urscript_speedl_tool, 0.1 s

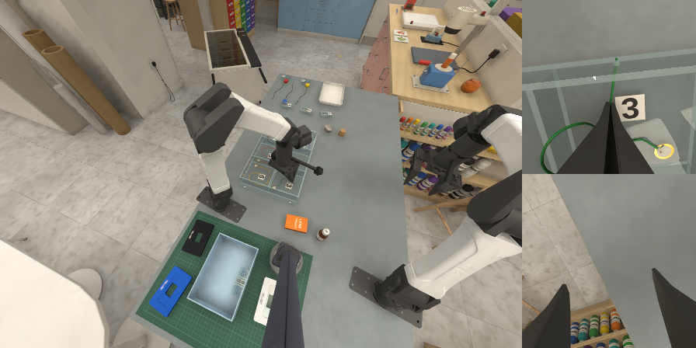R 528 515 276, -4 100 -2, -85 -3 52, 75. L 127 611 361, 8 100 -4, -63 2 -77, 2. Camera 632, 0 84 54, 100 0 0

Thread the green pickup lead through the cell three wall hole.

speedl(in_tool([0.000, 0.000, 0.000, 0.00, 0.00, 0.00]), a=5) # right
rq_move(0) # right
speedl(in_tool([0.042, -0.007, 0.003, 0.11, 0.07, 0.11]), a=5) # left
rq_move(253) # left
